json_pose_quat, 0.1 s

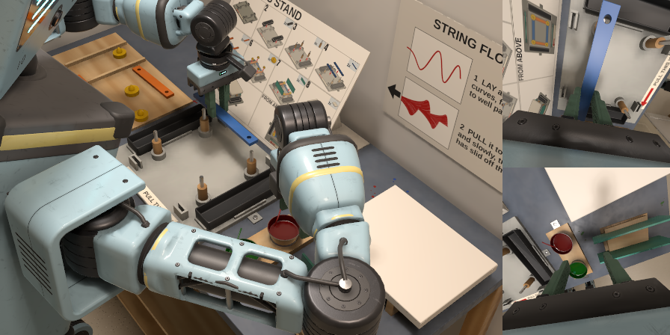R 394 -317 147, 0 0 -100, -33 -94 0, 62. L 523 22 123, 0 1 -100, -99 13 0, 21. Base. Camera -193 -803 995, 51 51 -69, 71 -71 -1
{"right": {"position": [0.394, -0.317, 0.147], "rotation": [0.000, -0.986, 0.168, -0.002], "gripper": 0.062}, "left": {"position": [0.523, 0.022, 0.123], "rotation": [0.006, -0.659, 0.752, 0.003], "gripper": 0.021}, "base": [0.000, 0.000, 0.000]}

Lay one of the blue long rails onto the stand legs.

{"left": {"position": [0.523, 0.015, 0.106], "rotation": [0.005, -0.659, 0.752, 0.001], "gripper": 0.013}}
